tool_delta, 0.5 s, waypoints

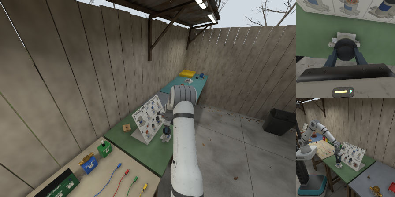R 164 686 641, 0 100 0, 35 0 94, 49. Base. Camera 795, 0 51 86, 100 0 0

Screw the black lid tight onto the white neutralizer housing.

R500500500500500626492 B500500500
